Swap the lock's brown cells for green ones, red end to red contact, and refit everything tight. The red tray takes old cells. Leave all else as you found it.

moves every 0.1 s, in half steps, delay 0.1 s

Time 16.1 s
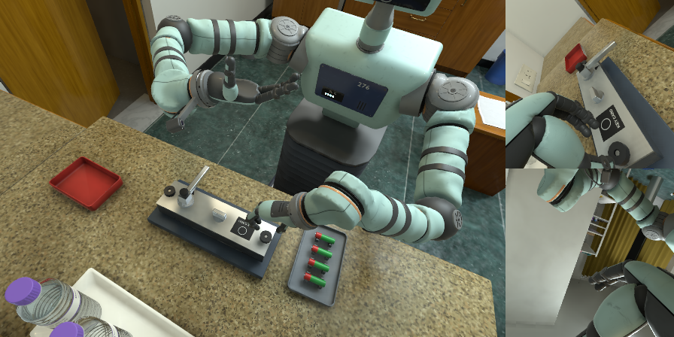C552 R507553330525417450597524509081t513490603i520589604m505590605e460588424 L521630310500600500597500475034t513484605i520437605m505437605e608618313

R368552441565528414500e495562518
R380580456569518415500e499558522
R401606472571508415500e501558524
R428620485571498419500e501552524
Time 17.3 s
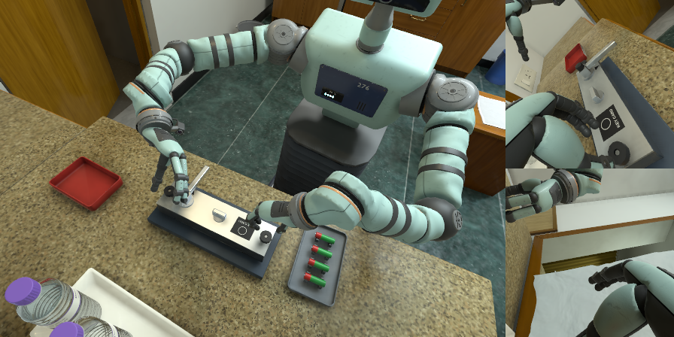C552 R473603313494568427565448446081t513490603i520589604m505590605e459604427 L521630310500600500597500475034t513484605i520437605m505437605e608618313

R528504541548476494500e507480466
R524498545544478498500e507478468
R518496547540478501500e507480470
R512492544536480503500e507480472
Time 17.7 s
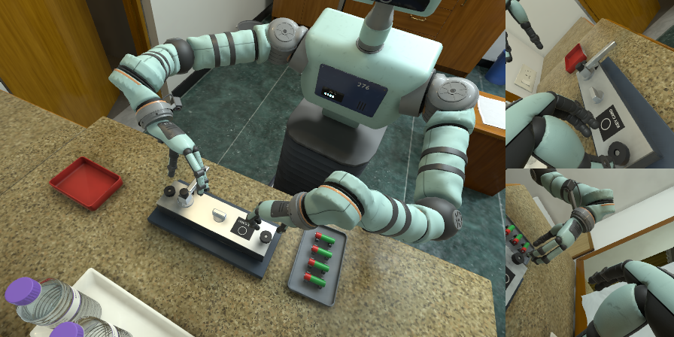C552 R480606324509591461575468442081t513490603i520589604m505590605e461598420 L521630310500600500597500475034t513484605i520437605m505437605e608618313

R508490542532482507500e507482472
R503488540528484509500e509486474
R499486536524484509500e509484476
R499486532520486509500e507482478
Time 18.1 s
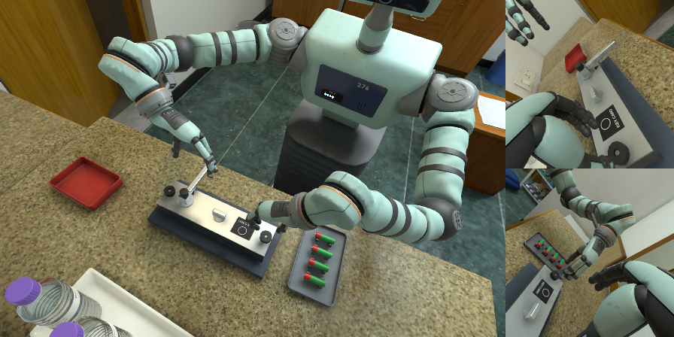C552 R481604333509598481583482447081t513490603i520589604m505590605e462595417 L521630310500600500597500475034t513484605i520437605m505437605e608618313

R497488528518488509500e507486480
R495488522514490509500e507488482
R495488518510492506500e507492484
R497490516508494506500e507496486
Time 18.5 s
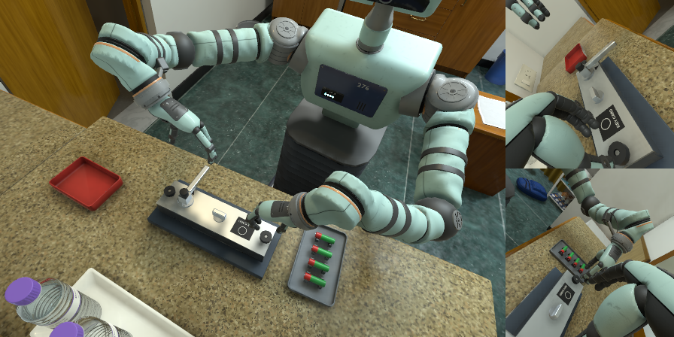C552 R479602339504600495588494453081t513490603i520589604m505590605e463592415 L521630310500600500597500475034t513484605i520437605m505437605e608618313

R498492512506496506500
R500494508504498504500
R500496504
hold
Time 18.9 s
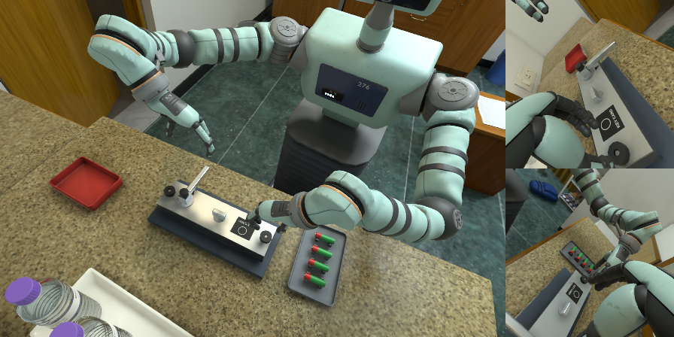C552 R478601342500600500590500456081t513490603i520589604m505590605e463590414 L521630310500600500597500475034t513484605i520437605m505437605e608618313

hold
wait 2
R504496502
R506494502
R506492502
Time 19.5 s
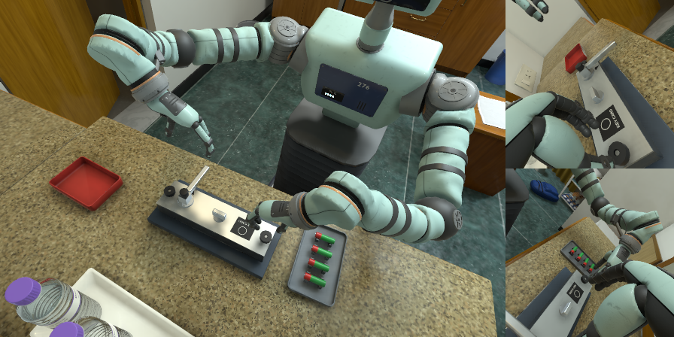C552 R478601342500600500590500456081t513490603i520589604m505590605e463590414 L521630310500600500597500475034t513484605i520437605m505437605e608618313

R504494502
hold
hold
R500504498t500505501i500492501m500494500
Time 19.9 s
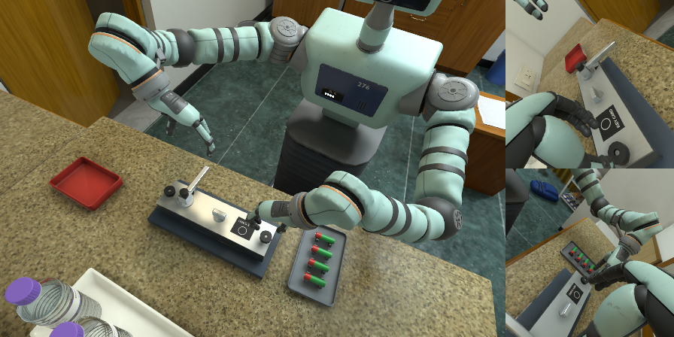C552 R478600342500600500590500456081t513490603i520589604m505590605e463590414 L521630310500600500597500475034t513484605i520437605m505437605e608618313

R498512496t500511501i500486501m500489500
R498520494t500512501i500486501m500488500
R498526492t500512500i500489500m500488500
R494530490500498500500t500511500i500489500m500488500
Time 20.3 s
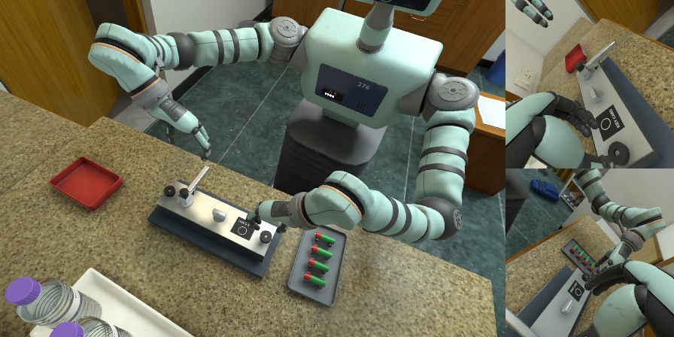C552 R478605341500600500590500456063t513501605i520575606m505578605e463592413 L521630310500600500597500475034t513484605i520437605m505437605e608618313

R494536488t500512500i500490500m500488500
R492540488t500512500i500490500m500488500
R492540488t500510500i500495500m500495500
R494540488t500503500i500496500m500495500
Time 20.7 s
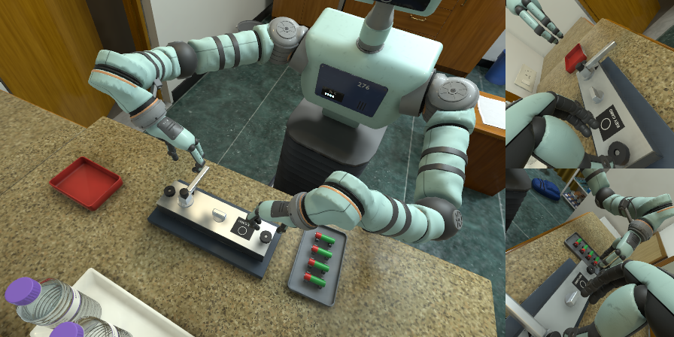C552 R475613338500600500590500457036t513514605i520562606m505564605e464597412 L521630310500600500597500475034t513484605i520437605m505437605e608618313

R494534488i500499500m500499500
R494528490t501508498i500494498m500494498
R496522492t500502500i500499500m500499500
R498516494t500508498i500497499m500496499
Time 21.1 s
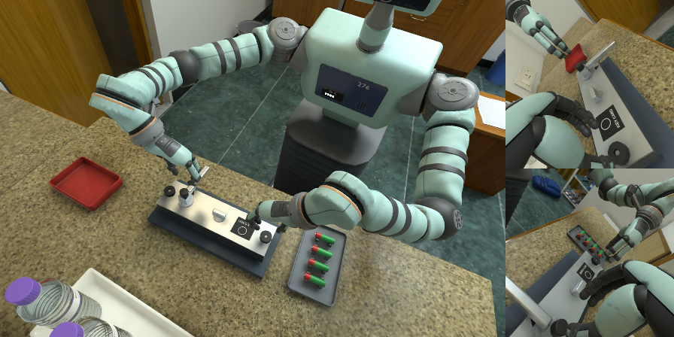C552 R474622335500600500590500457026t513520604i520558605m505559604e465601410 L521630310500600500597500475034t513484605i520437605m505437605e608618313

R500512496t499498501i500503501m500501501
hold
R502498502
hold
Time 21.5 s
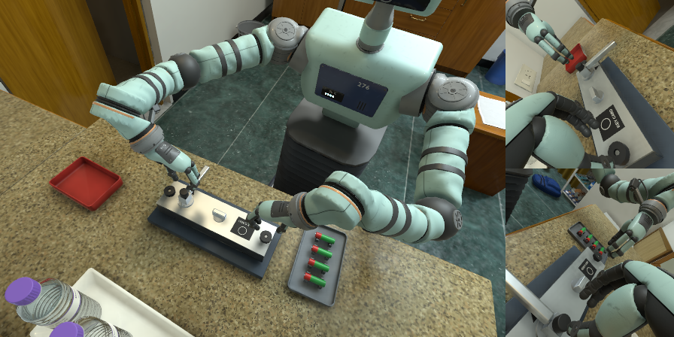C552 R473624334500600500590500457029t512519605i520560606m505560605e466603409 L521630310500600500597500475034t513484605i520437605m505437605e608618313

hold
R500516500
R500534500
R500536500
R500532500
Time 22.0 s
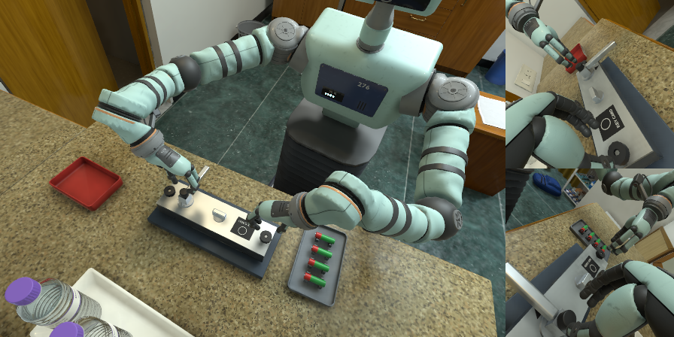C552 R473628334500600500590500457029t512519605i520560606m505560605e466605409 L521630310500600500597500475034t513484605i520437605m505437605e608618313

R502524500
R502516502t500505500i500496500m500497500
R502508502t500507500i500494500m500495500
R502502502i500494500m500495500
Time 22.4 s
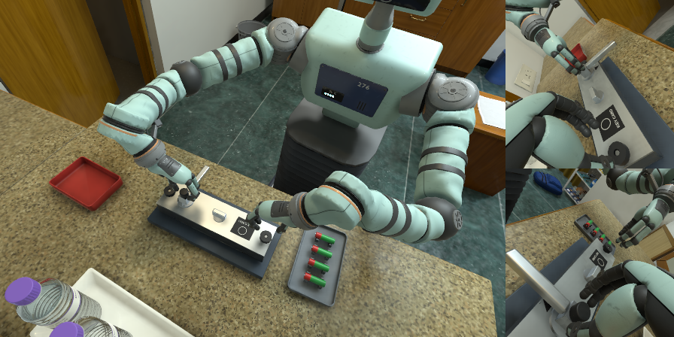C552 R472635333500600500590500457028t512519605i520560606m505559605e466609409 L521630310500600500597500475034t513484605i520437605m505437605e608618313

Rt500506500i500494500m500495500
Rt500503500i500494500m500495500
Rt500502499i500498499m500499499
Rt501513496i499494498m500495498
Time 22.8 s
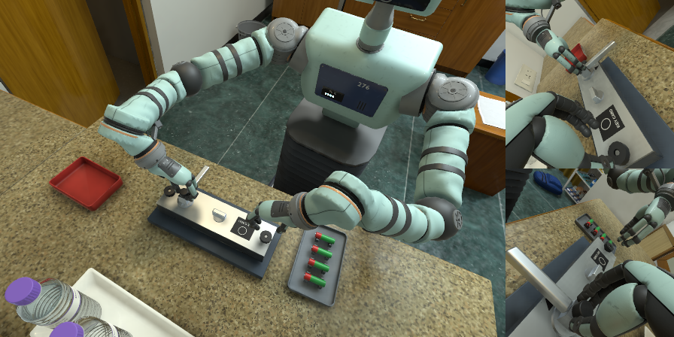C552 R472635333500600500590500457017t512525605i520554606m505554606e466609409 L521630310500600500597500475034t513484605i520437605m505437605e608618313

R502498502t503524490i498489495m500490495
Rt504531486i498485494m499486494
R504494502t504529486
R504490500t502526489i498487496m499487494
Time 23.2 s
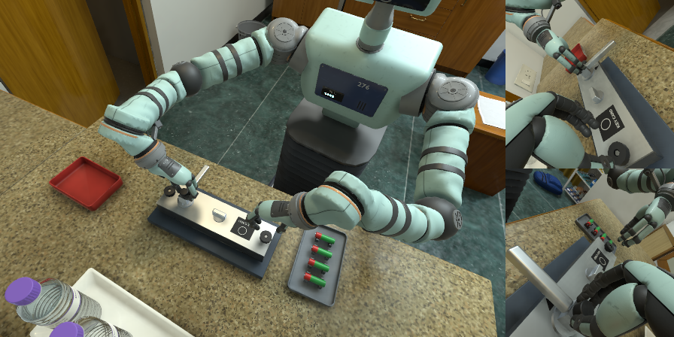C552 R472636334500600500590500457013t513527604i521552605m505553605e466609410 L521630310500600500597500475034t513484605i520437605m505437605e608618313

R502488500t501522491i497489496m500488495
R504488500t502524489i497488495m500487494
R504490500t502523490i497488495m500488494
Rt502519493i498490497m500490496
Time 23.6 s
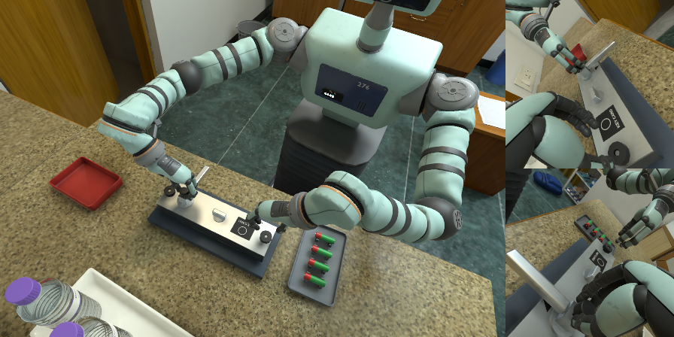C552 R472634333500600500590500457012t513528604i521551605m504553605e466609409 L521630310500600500597500475034t513484605i520437605m505437605e608618313

hold
R502496502
Ri497490496
R502492502t502516494i497492497m501492496
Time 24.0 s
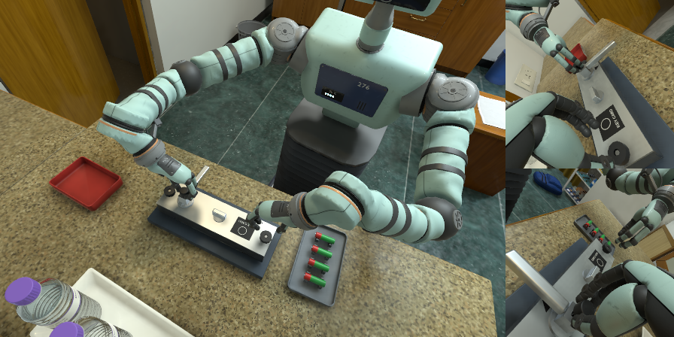C552 R472634333500600500590500457012t512528604i521551605m504553605e466608409 L521630310500600500597500475034t513484605i520437605m505437605e608618313

R502488502t501513496i498493498m501493497
R504486502t501511496i498494498m501494497
R504488502t501510497i499495498
Rt501510497m500494498
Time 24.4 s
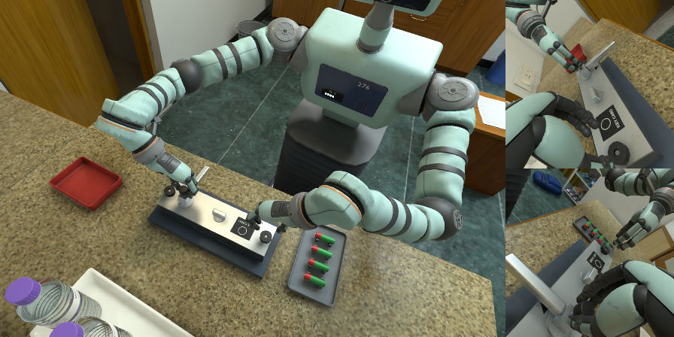C552 R472632333500600500590500457014t512527604i520552605m505554605e466607409 L521630310500600500597500475034t513484605i520437605m505437605e608618313

Rt501509498i499496499m500495499
R502496502
hold
Rt501509498i499496499
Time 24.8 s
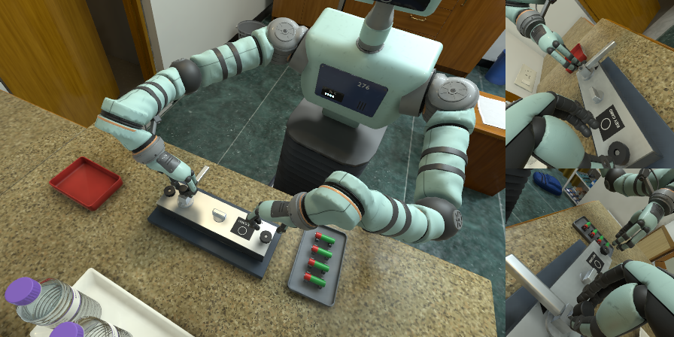C552 R472632333500600500590500457014t512526605i520552605m506554606e466607409 L521630310500600500597500475034t513484605i520437605m505437605e608618313

R500490512500504500500t501508498m500495498
R493480530502510500500
R478482555502518500500
R457500580500526498500
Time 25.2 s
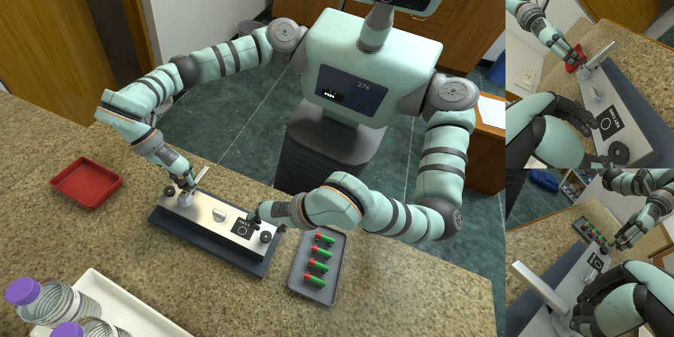C552 R471629338500600501588500452014t513526605i520552605m506554606e464606413 L521630310500600500597500474034t513484605i520437605m505437605e608618313

R454524594500530498500t501510497
R472542597500530498500t501511496i499495498m499494497e486530616
R505558586500532498500e498536612
R541570570502532498500t501511497
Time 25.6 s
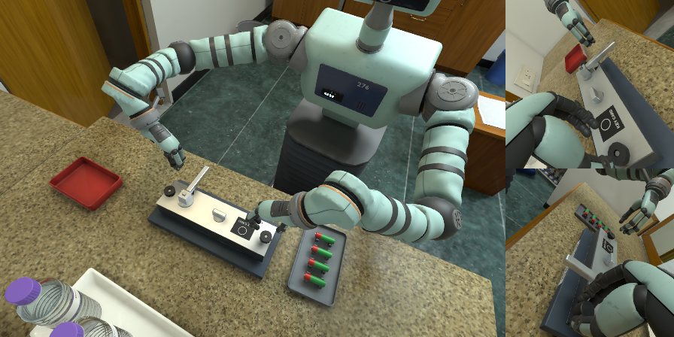C552 R463637358501600500574499433014t513526604i520552605m505554605e459610437 L521630310500600500597500474034t513484605i520437605m505437605e608618313

R556574548502528498500
R547574528500524498500
R527564515500518498500
R512546506
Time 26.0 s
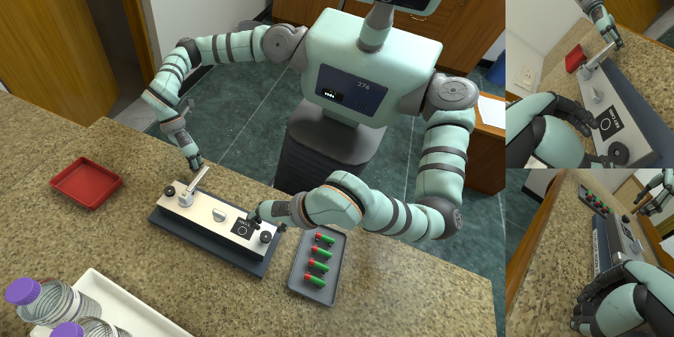C552 R473655368502600500558499418014t513526605i520552605m505553605e462619457 L521630310500600500597500475034t513484605i520437605m505437605e608618313

R504526502500502500500t500506498i500498499m500497499
R504510500t500500499i500499500m500499500
Rt500499500i500501500m500501500
Rt501498500i500502500m500501500
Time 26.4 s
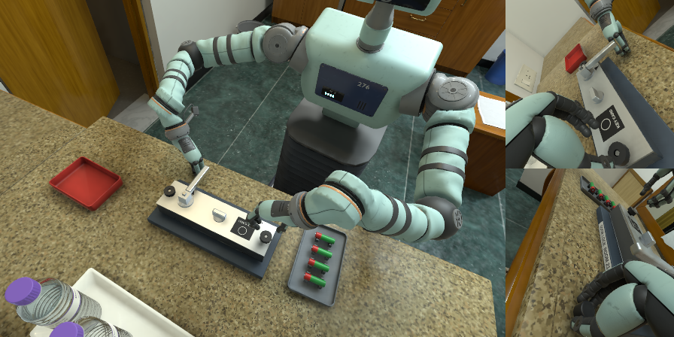C552 R473658368502600500557499418016t512525604i520553605m505554605e463621458 L522630310500600500597500475034t513484605i520437605m505437605e608618313

Rt501498501i500502500m500502500
Rt501497501i500503500m500503500
Rt501492501i500506500m500507500
Rt501491500
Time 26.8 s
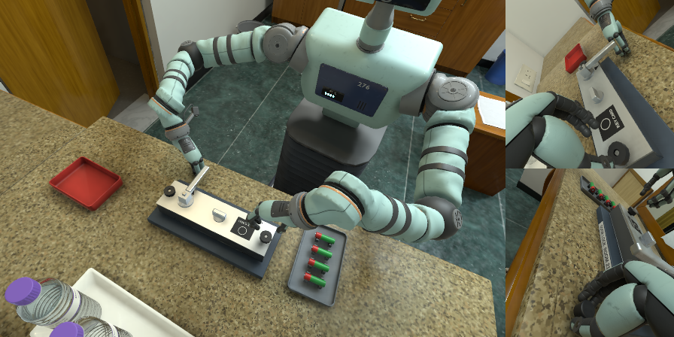C552 R473658368502600500557499418019t512525604i520556605m505557605e462621458 L521630310500600500597500475034t513484605i520437605m505437605e608618313

Rt501490500m501503500
R500496502t501489501m501500500
R500476502t501490501
R496450500500496500500t500493500
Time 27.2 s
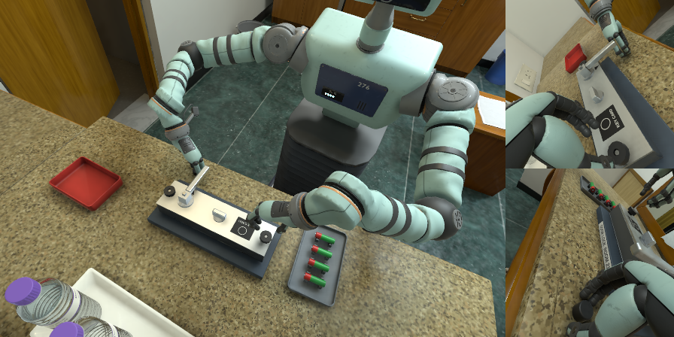C552 R473658368502600500557499418031t513516604i520560605m506561605e462620458 L521630310500600500597500475034t513484605i520437605m505437605e608618313

R480428489500484500500t500501500
R463420477500474502500t499504500
R452424458500470502500
R456432438500470500500t500503500
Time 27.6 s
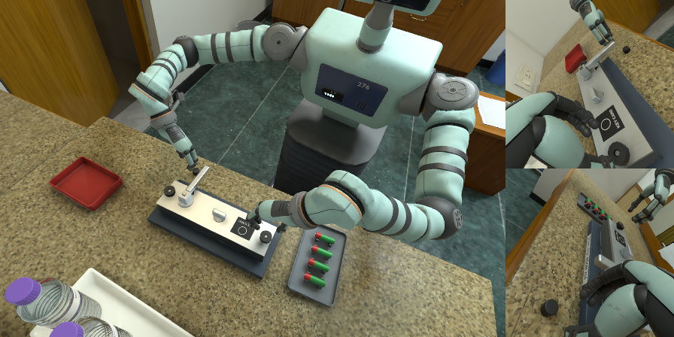C552 R467643364501600500568499427032t513516604i520560605m506561605e460614452 L521630310500600500597500475034t513484605i520437605m505437605e608618313

R487442421500470502500
R521450411500468504500t500501500
R545460412500470504500
R551472420498474502500
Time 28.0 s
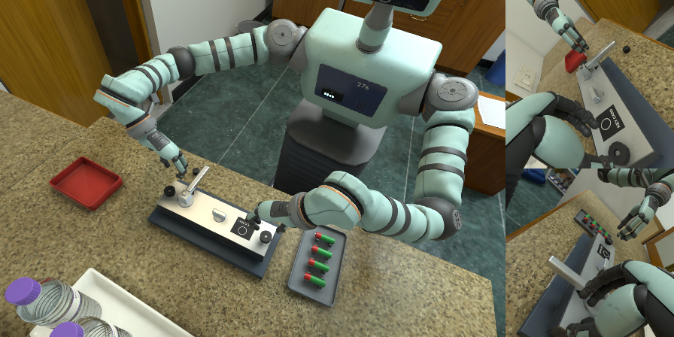C552 R466631346501600501584500445030t513517604i520560605m506561605e460608427 L521630310500600500597500475034t513484605i520437605m505437605e608618313

R538482437498480502500
R522488459498486502500
R511492482
hold
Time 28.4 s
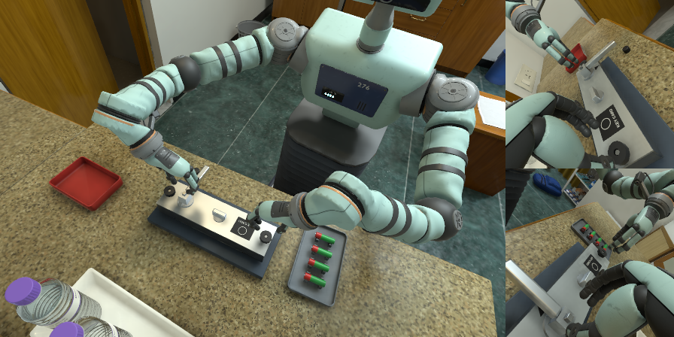C552 R473628333500600500591500458030t513518604i520560605m506561605e466605409 L521630310500600500597500475034t513484605i520437605m505437605e608618313

R502496502
hold
R502502502
R502520502500498500500
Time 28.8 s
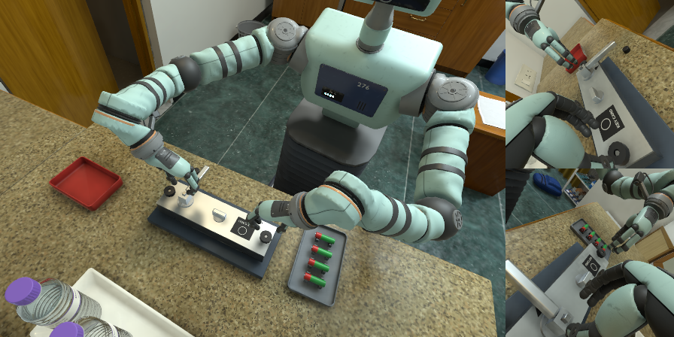C552 R473628333500600500590500457030t513518604i520560605m506561605e466605409 L521630310500600500597500475034t513484605i520437605m505437605e608618313

R500534500
R500536500500498500500
R502530502
R502522502
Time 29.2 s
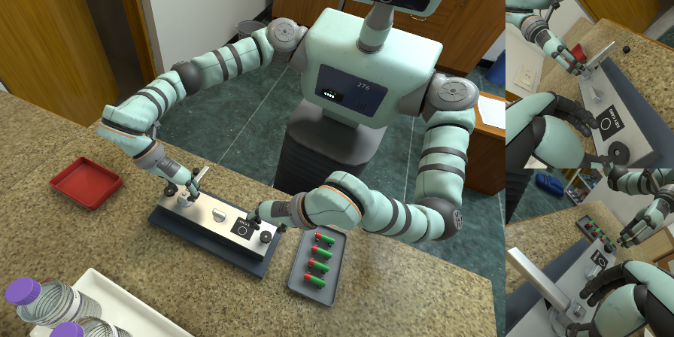C552 R472636333501600500591500459030t513518604i520560605m506561605e467609409 L521630310500600500597500475034t513484605i520437605m505437605e608618313

R504516502t500504500i500497500m500497500
R504508502t500505500i500496500m500495500
R502502502i500496500
R502498502t500504500i500496500m500495500
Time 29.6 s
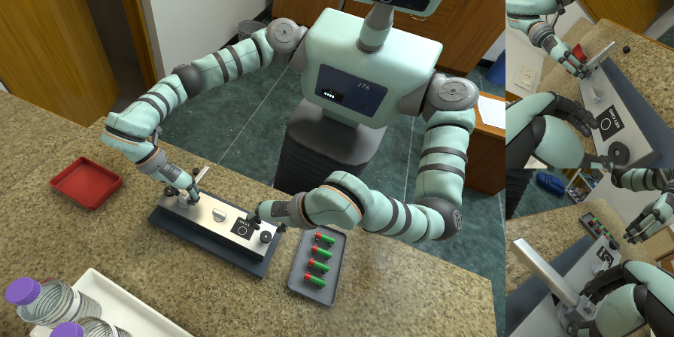C552 R472639333500600500591500459024t513521604i520557605m506557605e467611409 L521630310500600500597500475034t513484605i520437605m505437605e608618313

Rt500504500i500498500m500498500
Rt500504500i500501500m500501500
Rt500505499i499497499m499497499
Rt501515495i499491498m499491497
Rt502523491i498486496m499486495
R502494500506500498500t503524490m499486494
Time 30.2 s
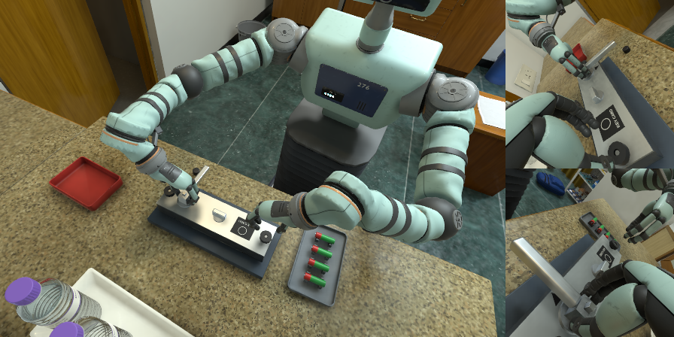C552 R472640333500600500591500459018t513525604i520556605m505555605e467611409 L521630310500600500597500475034t513484605i520437605m505437605e608618313

R502492500512500496500t503524490i498486495m499486494
R502492500516500493500
R500490500516500493500t502524490
R502478500512500494500
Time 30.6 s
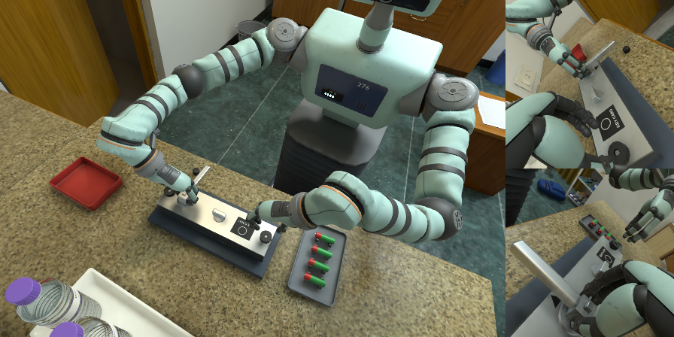C552 R472639333504600508591500459016t513526604i520555605m504554605e468609405 L521630310500600500597500475034t513484605i520437605m505437605e608618313

R502462502
R502454502
R502454502
R502466502
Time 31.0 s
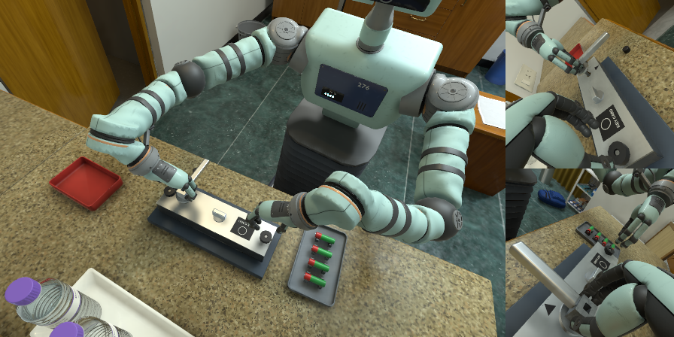C552 R472633333506599513591500459016t513526604i520555605m504554605e470603402 L521630310500600500597500475034t513484605i520437605m505437605e608618313

hold
R504494502
hold
hold
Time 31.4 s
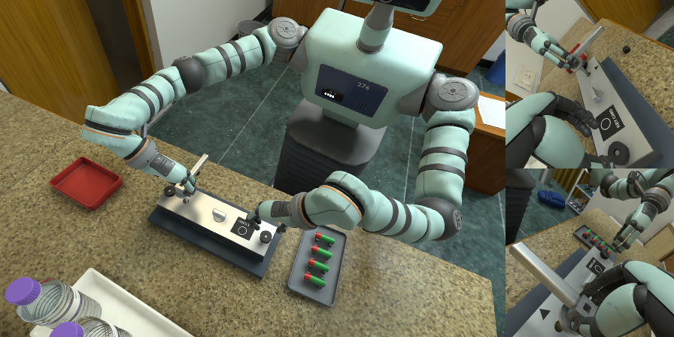C552 R472629333506599514591500459016t513526604i520555605m504554605e470601402 L521630310500600500597500475034t513484605i520437605m505437605e608618313

R490486512498502502500
R471476525496506502500
R444490544492512504500
R420518559488518506500
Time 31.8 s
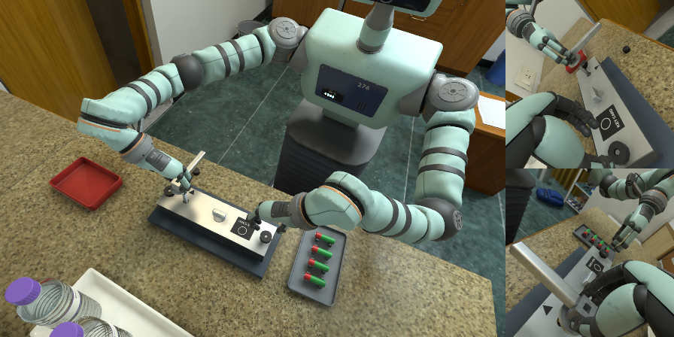C552 R469626335506599512590500457016t513526604i520555605m504554605e468600404 L521630310500600500597500475034t513484605i520437605m505437605e608618313

R416548561488520506500
R428576555488518508500
R450588540490516508500
R473588523492516508500
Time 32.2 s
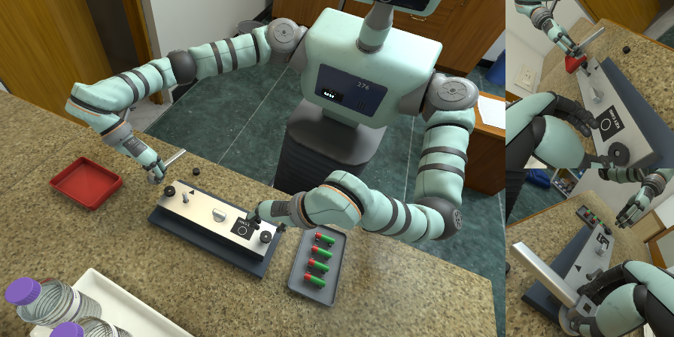C552 R451637347502600502583499445016t513526604i520555605m504554605e462608420 L521630310500600500597500475034t513484605i520437605m505437605e608618313

R492570512494512506500
R500546504t501522491i498487496m500488495
R504522500t500510497i499494498m500495498
R504506500t500499500i500501500m500501500
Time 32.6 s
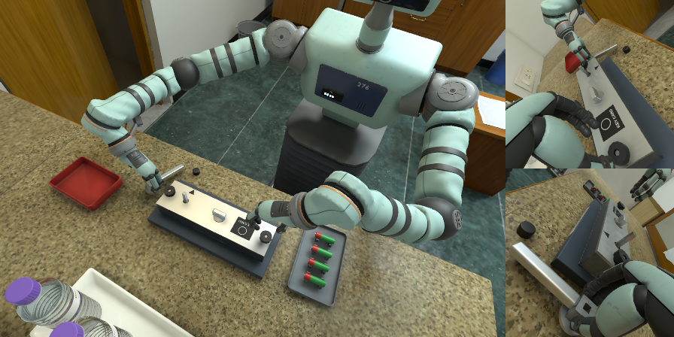C552 R446654350499600497578499438016t513525604i520555605m504554605e462617427 L521630310500600500597500475034t513484605i520437605m505437605e608618313

R504498502
Rt501499500i500502500m500502500
Rt500499500i500502500m500502500
Rt500497500i500504500m500504500
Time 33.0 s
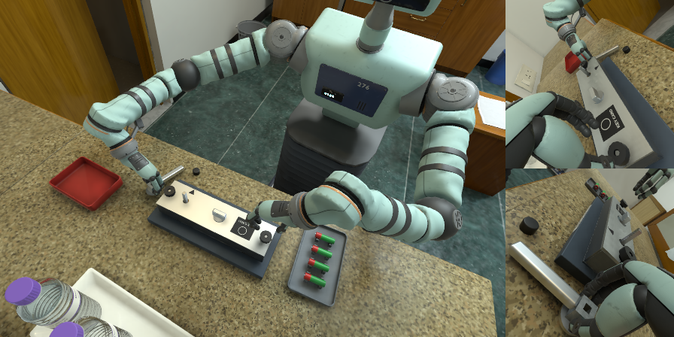C552 R447655350499600497579499438021t513523604i520556605m504556605e462618427 L521630310500600500597500475034t513484605i520437605m505437605e608618313

Rt500494500i500505500m500505500
Rt500495500i500503500m501503500
Rt500497500i500501500
R502488500 L502496500500508500500
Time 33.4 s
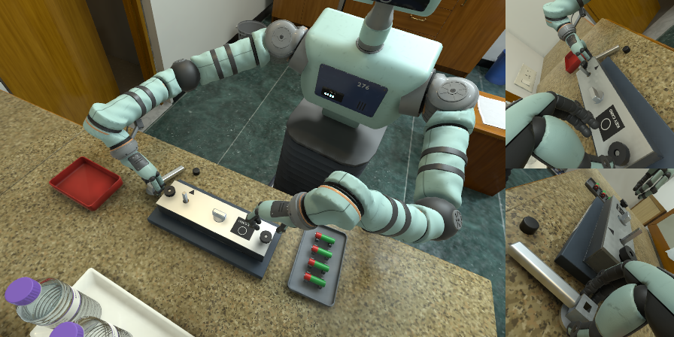C552 R447655350499600497579499438030t513518604i520561605m505561605e462618427 L521630310500600500597500475034t513484605i520437605m505437605e608618313

R502470500500502502500 L502498500500530500500
R504458502500514502500t500498500i500502500m500502500 L502498500500548502500
R504462502500540500500 L502498500498554502500
R504468500500562498500 L502498502498546500500
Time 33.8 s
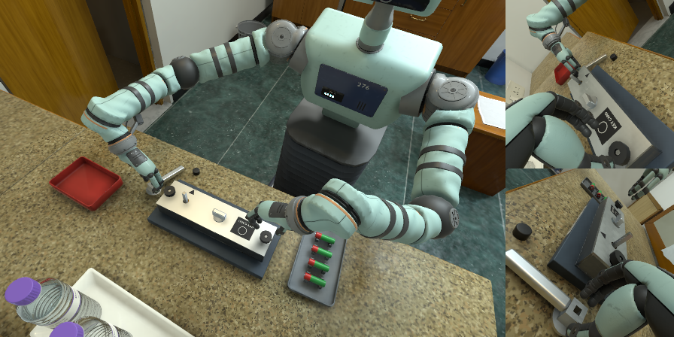C552 R447650350498600497576500434031t512518604i520561605m505561605e461616428 L521630310500600500589500455034t513484605i520437605m505437605e605617314

R504470500500568498500 L502496502500524500500
R506470498498568500500
R508470496498568500500
R508472496500568498500
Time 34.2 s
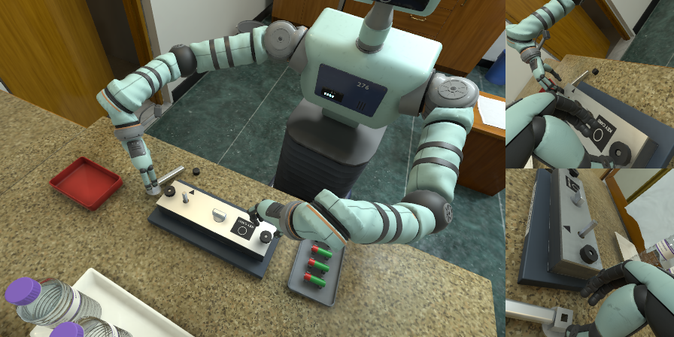C552 R447644350497600498535500406034t512516604i520563605m505563605e459613440 L521631310500600500578500437034t513484605i520437605m505437605e601614315

R510474496500570498500e496480510
R510472494500570500500 L502498500
R512472492500568500500
R514474493498570498500
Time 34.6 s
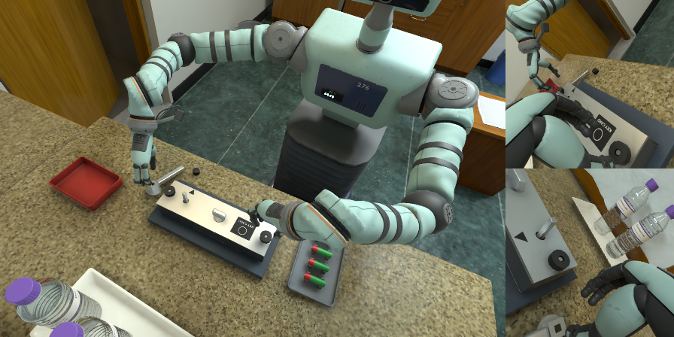C552 R449639348497600500482500402034t512516604i520563605m505563605e458607444 L521631310500600500578500437034t513484605i520437605m505437605e601615314

R516476493498570498500
R516478491500570498500
R516478489500570500500
R519480487498568500500
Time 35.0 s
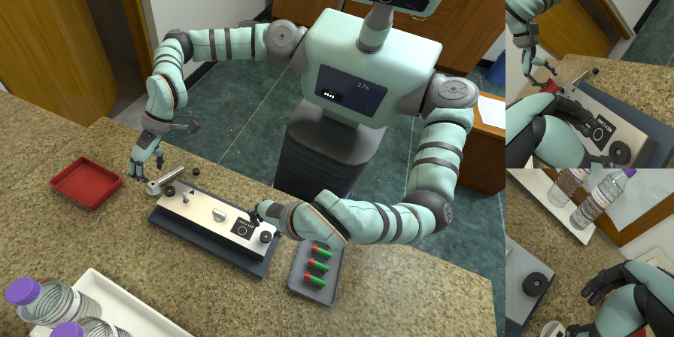C552 R451634347498600501434500425034t512516604i520563605m505563605e458602437 L521631310500600500578500437034t513484605i520437605m505437605e601614314

R521482487498568500500
R523486487500570500500
R523488485500570500500
R523490485498570498500
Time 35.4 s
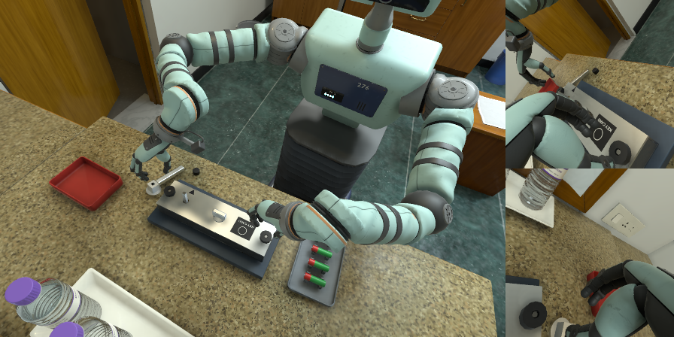C552 R455631343499600501405500468034t512516604i520563605m505563605e460598423 L521631310500600500578500437034t513484605i520437605m505437605e601614314

R523492485498570500500e529442429
R525494485500566500500e539416429
R522496489500558500500e550390436
R518496493500552500500e568378436
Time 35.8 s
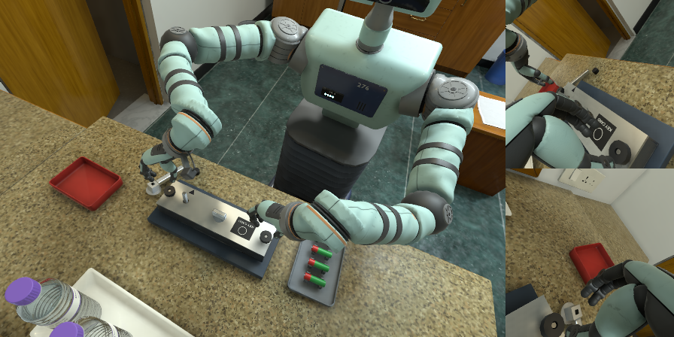C552 R460631340501600501402500520034t512516604i520563605m505563605e466584408 L521631310500600500578500437034t513484605i520437605m505437605e601614314

R508492496498538502500e562412448
R500488498498518504500e533464475
Re510496488
R500498504
